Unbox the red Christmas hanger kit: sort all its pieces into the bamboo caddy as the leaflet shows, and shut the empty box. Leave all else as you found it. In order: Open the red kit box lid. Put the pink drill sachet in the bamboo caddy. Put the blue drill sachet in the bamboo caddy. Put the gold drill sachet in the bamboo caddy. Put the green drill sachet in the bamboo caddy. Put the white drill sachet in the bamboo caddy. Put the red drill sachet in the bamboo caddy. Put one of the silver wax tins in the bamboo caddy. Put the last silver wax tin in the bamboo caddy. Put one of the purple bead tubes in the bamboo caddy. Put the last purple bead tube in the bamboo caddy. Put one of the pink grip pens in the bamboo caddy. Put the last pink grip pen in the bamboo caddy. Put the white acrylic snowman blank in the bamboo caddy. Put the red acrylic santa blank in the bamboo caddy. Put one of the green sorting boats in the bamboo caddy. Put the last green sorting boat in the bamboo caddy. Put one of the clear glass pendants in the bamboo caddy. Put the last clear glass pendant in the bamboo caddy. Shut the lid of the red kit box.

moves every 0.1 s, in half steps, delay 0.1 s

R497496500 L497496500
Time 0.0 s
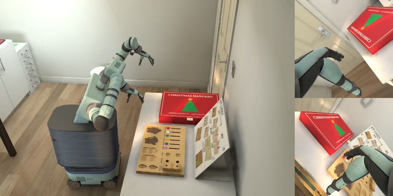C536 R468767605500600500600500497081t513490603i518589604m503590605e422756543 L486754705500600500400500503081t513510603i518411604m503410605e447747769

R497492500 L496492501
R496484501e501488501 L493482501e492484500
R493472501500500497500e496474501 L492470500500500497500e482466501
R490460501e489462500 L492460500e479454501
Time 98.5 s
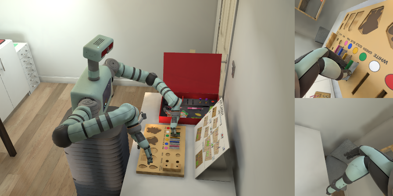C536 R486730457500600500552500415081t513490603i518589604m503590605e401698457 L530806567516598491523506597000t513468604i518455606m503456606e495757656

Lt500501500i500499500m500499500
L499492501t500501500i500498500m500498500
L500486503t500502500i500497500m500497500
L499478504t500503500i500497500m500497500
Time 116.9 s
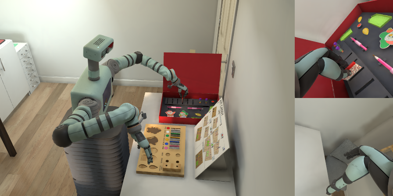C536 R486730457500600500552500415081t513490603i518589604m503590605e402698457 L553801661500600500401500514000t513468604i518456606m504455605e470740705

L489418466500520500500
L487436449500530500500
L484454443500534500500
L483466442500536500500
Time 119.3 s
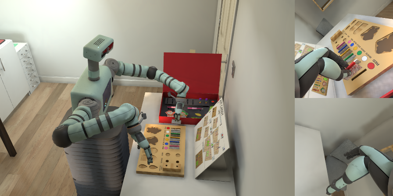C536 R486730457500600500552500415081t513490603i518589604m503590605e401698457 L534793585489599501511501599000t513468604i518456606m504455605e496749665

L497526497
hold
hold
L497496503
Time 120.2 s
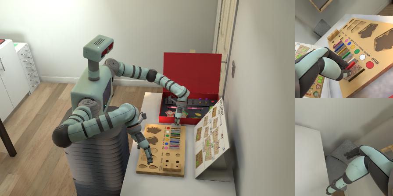C536 R486730457500600500552500415081t513490603i518589604m503590605e401698457 L534799584489599499512502599000t513468604i518456606m504455605e496753662

L497510503499498499500
L497512503499500493500
L494512503497500486500
L491516503497500483500
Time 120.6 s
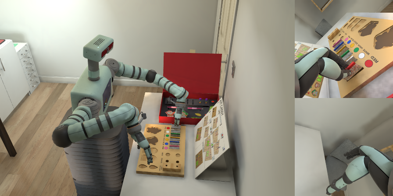C536 R486730457500600500552500415081t513490603i518589604m503590605e401698457 L534801584491600497511504599000t513468604i518456606m504455605e494755663

L490518504497500486500
L494510503
L497502503500500497500
hold
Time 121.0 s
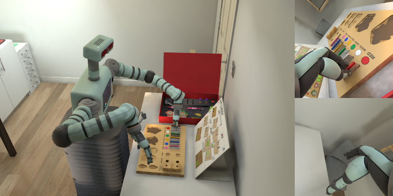C536 R486730457500600500552500415081t513490603i518589604m503590605e401698457 L533805585501600496511504599000t513468604i518456606m504455605e492758666

hold
L499496501t500494498i499505498
L499494501t500498500i500502500m500501500
Lt500501500i500499500m500499500
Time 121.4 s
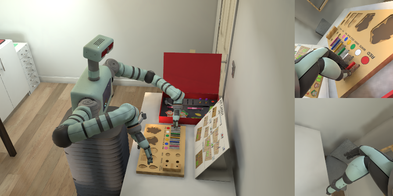C536 R486730457500600500552500415081t513490603i518589604m503590605e401698457 L533805585502600496511504599000t513468604i518456606m504455605e492758666

L499492501t500501500i500499500m500498500
L499486501t500502500i500498500m500498500
L497480503t500502500i500497500m500497500
L497468503t500503500i500496500m500496500
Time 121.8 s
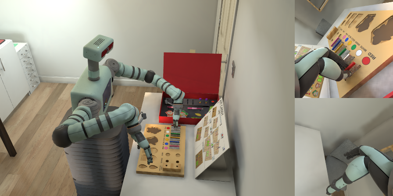C536 R486730457500600500552500415081t513490603i518589604m503590605e401698457 L533804585502600496511504599004t513470605i518454606m504453605e492758666

L497452503i500494500
L499432501t500501500i500496500
L499416501i500498499
L497406503
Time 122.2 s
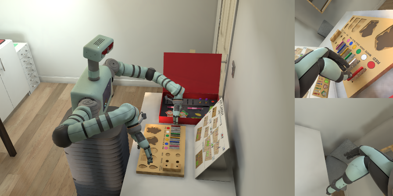C536 R486730457500600500552500415081t513490603i518589604m503590605e401698457 L533794585502600496511504599011t512473605i518449606m504449605e494752668

L497402503
L499402501
L499402501
L497406503e511438500
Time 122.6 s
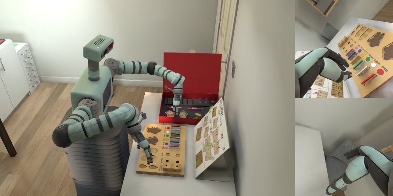C536 R486730457500600500552500415081t513490603i518589604m503590605e401698457 L533773585502600496511504599011t512473605i518449605m504449605e497741669

L497414503e509444497
L497430503
L499450504
L500472503
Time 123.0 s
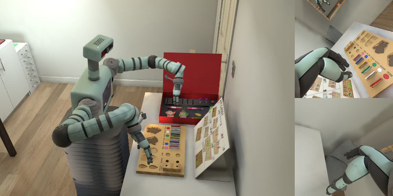C536 R486730457500600500552500415081t513490603i518589604m503590605e401697457 L532756585502600496511504599011t512473605i518449605m504449605e499729669

hold
hold
hold
hold
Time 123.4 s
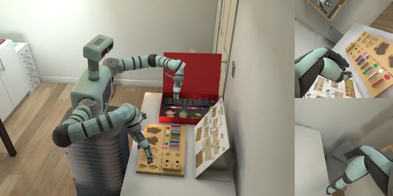C536 R486730457500600500552500415081t513490603i518589604m503590605e401697457 L533751585502600496511504599011t512473605i518449605m504449605e500727669

hold
L497498503
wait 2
L499498504
R500504503e506506500 L499506504e503510500
R500518503e507516502 L499518501e507526499
R501530501e506528503 L499532501e510540499
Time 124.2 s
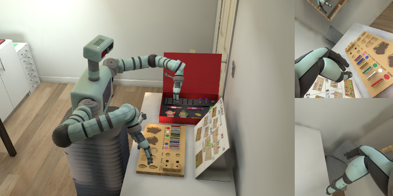C536 R486731457500600500552500415081t513490603i518589604m503590605e402698457 L533753585502600496511504599011t512473605i518449605m504449605e500728669

R501540501e504532504 L501540501500500503500e513548502
R500548503501500501500e501532507 L501550501e514556503
R499548501e501532507 L499550501e513556504
R499538501e501530507 L497538503e513548504
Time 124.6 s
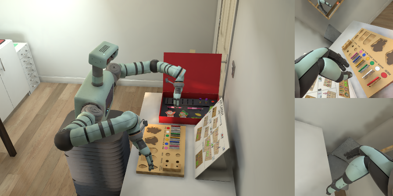C536 R487742457499600501552501415081t513490603i518589604m503590605e402704458 L533764585500600496511504599011t512473605i518449605m504449605e502739670

R497532503e501526510 L497532503e513544504
R496536501e503526511 L497536503e514546503
R497536503499500501500e501524513 L500538503e515546505
R499536501e501524516 L499538501e515546505
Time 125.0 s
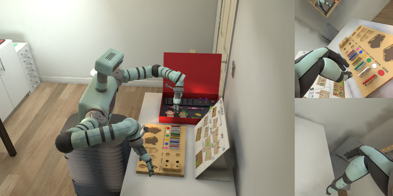C536 R487751457499600501552501415081t513490603i518589604m503590605e401710461 L533773585500600496511504599011t512473605i518449605m504449605e505749671

R499536501e500524517 L499538501e515546505
R497534503e500522520 L497534503e515544505
R497532503e500522523 L497530503e517544503
R496534501e500522525 L497536503e517546503
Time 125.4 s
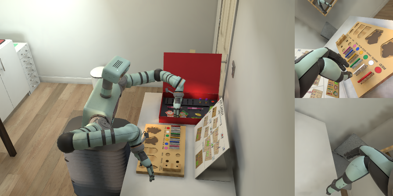C536 R487759457498600500552501415081t513490603i518589604m503590605e400715465 L533781585500600496511504599011t512473605i518449605m504449605e508759673

R496536501e500520528 L497536503e517546503
R496532501e499518534 L496532501e517542503
R494526503500500497500e498520538 L496524501e520538503
R494514503e497526531 L496512501499500499500e518530502
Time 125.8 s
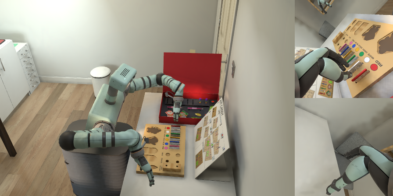C536 R486769457499600500552501415081t513490603i518589604m503590605e399719472 L533791585500600496511504599011t512473605i518449605m504449605e512769674

R494500503e500520511 L494500503500500497500
R493494501 L496494501
hold
R496500501500500500500
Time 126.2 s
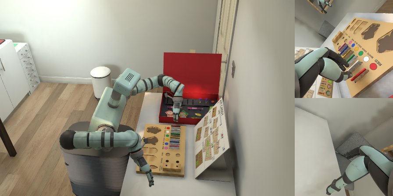C536 R486769457500600500552500415081t513490603i518589604m503590605e397723477 L533791585502600496511504599011t512473605i518449605m504449605e514772675

hold
L500500503
L500482503
R499498501 L499456501
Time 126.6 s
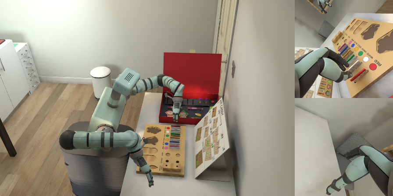C536 R486769457500600500552500415081t513490603i518589604m503590605e397723477 L533791585501600496511504599011t512473605i518449605m504449605e514772675

L497432500
L499418501
L499424501
L499442501
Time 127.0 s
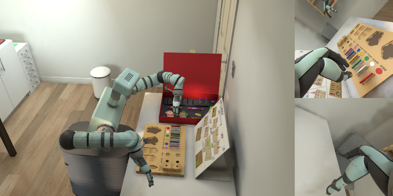C536 R486769457500600500552500415081t513490603i518589604m503590605e397723477 L533775585502600496511504599011t512473605i518449605m504449605e515763673

L499466501
L497486503
hold
hold
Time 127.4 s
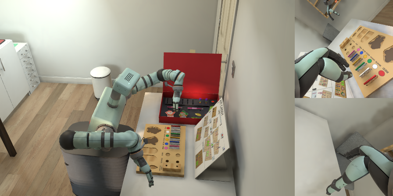C536 R486769457500600500552500415081t513490603i518589604m503590605e398723477 L532769585502600496511504599011t512473605i518449605m504449605e515758671

hold
hold
L499500501
L500500500
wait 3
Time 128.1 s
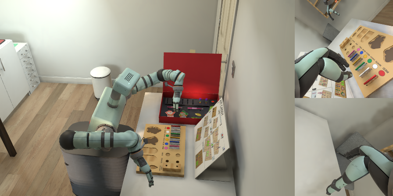C536 R486769457500600500552500415081t513490603i518589604m503590605e398723477 L533770585502600496511504599011t512473605i518449605m504449605e515759671

L510494504500494500500
L544486516504474499500e501498496
L593474535509444497500e502492493
L638462565511412497500e500484492
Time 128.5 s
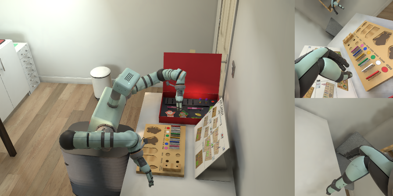C536 R486769457500600500552500415081t513490603i518589604m503590605e398723477 L540768587502600499496501600011t512473605i518449605m504449605e515758671

L665448602510384499500e499478490
L672438640506362497500e499472487
L655436675501350496500e500470483
L621442697499348496500e497470486
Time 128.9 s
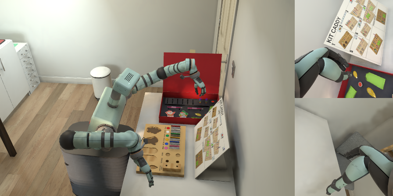C536 R486770457500600500552500415081t513490603i518589604m503590605e398723477 L576757613498600506418496557011t512473605i518449605m504449605e515753668

L580452698496356493500e497472489
L544464678497376491500e496482490
L516472637499406493500e496484490
L500484586501442496500
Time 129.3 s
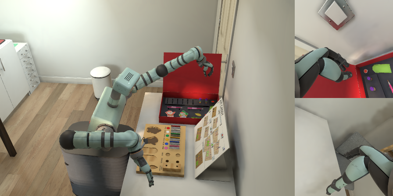C536 R486769457500600500552500415081t513490603i518589604m503590605e397723477 L592748652498600499407498463011t512473605i518449605m504449605e514746666

L498494538503474497500
L498498510503492497500
hold
hold
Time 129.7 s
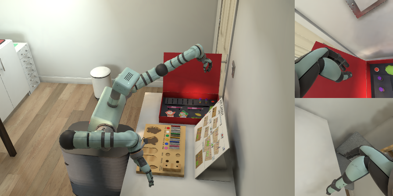C536 R486770457500600500552500415081t513490603i518589604m503590605e398723477 L593747660500600500416500446011t512473605i518449605m504449605e514744665

hold
hold
L496498501
L493496501
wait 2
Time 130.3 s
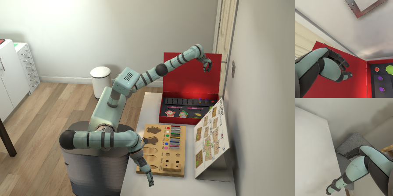C536 R486770457500600500552500415081t513490603i518589604m503590605e397723477 L592746660500600500416500446011t512473605i518449605m504449605e514745666

hold
L504518499503498500500t500504500i499496500m500495500
L511542497506496500500t500510500i499490500m500490500
L518562496507492499500t500510500i500490500m500490500
L524578496510490499500
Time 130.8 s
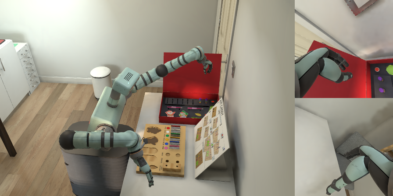C536 R486770457500600500552500415081t513490603i518589604m503590605e398723477 L594751660500600502417501445019t512476605i518445605m504445605e514747666

L528586495513490499500
L528588495513490499500
L528590495511490500500
L528590495511490500500
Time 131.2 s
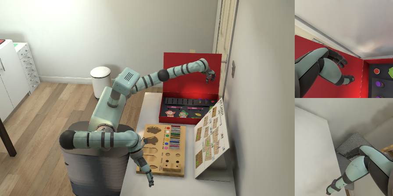C536 R486770457500600500552500415081t513490603i518589604m503590605e397723477 L600770659500599511421507439032t512483605i518438605m504438605e517757665

L527586493511490500500
L526580495510490499500
L518564496509492497500
L511542497507496499500
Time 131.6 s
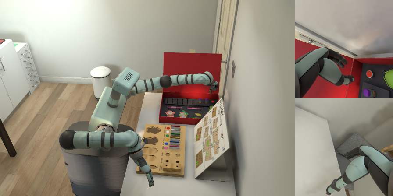C536 R486770457500600500552500415081t513490603i518589604m503590605e397723477 L607790658498598519426512433033t512483605i518438605m504438605e520765656

L504520499
hold
hold
L491498503490500490500
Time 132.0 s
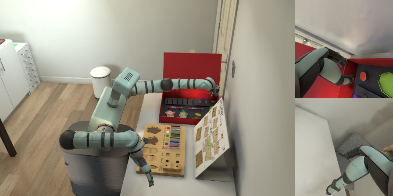C536 R486770457500600500552500415081t513490603i518589604m503590605e397723477 L610797657498597522428514432033t512483605i518438605m504438605e521767652

L490502504482502484500
L489516505482502484500
L490530504486502488500e488522545
L493544501492502494500
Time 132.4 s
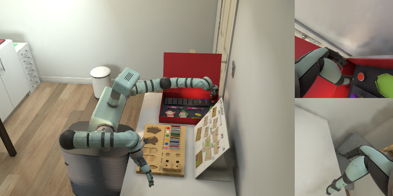C536 R486769457500600500552500415081t513490603i518589604m503590605e397723477 L609798657507599513428514432033t512483605i518438605m504438605e519771662

L497550500497500497500
L497546500
L496540501
L496522501
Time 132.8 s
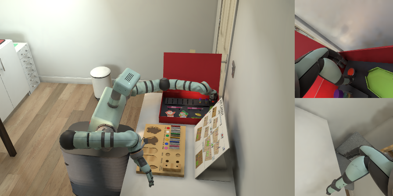C536 R486769457500600500552500415081t513490603i518589604m503590605e397723477 L609809657511599510428514432033t512483605i518438605m504438605e517776667

hold
Lt500497500i500502500m500503500
Lt500495500i500504500m500505500
Lt500495500m500505500
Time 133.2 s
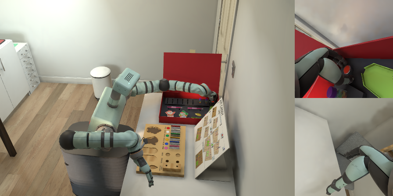C536 R486770457500600500552500415081t513490603i518589604m503590605e397723477 L608812657511599509428514432031t513482604i518438605m504439605e517777667

Lt500495500i500504500m500505500
Lt500495500i500504500m500505500
Li500504500m500505500
Lt500498500i500504500m500506500
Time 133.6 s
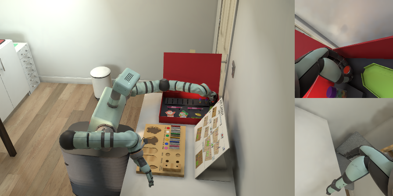C536 R486770457500600500552500415081t513490603i518589604m503590605e398723477 L608812657510599509428514432021t513478605i518443605m504445606e517777667

Lt500498499i499500500m500501499
Lt501493498i499502499m500501498
Lt501489497i500504498m500502498
Li500505499
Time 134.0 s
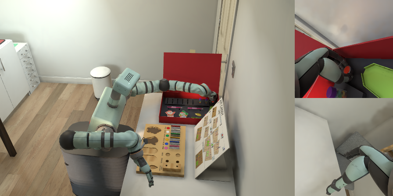C536 R486770457500600500552500415081t513490603i518589604m503590605e398723477 L608812657511599509428514432020t513478605i518444605m504447606e517777667

Lt500491498m500503499
hold
hold
L499476501
